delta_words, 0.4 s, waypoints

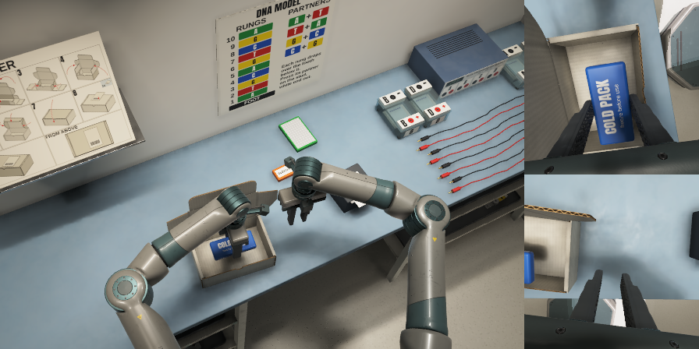R 178 1538 796, 0 100 0, 95 1 32, 30. L -11 1566 720, 0 100 1, 34 1 -94, 58. Base. Camera 1685, 4 85 52, 100 -5 0

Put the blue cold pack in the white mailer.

R left 1 tipaway 0 L left 7 down 74 away 19 tipnear 1 close 4 B500500500
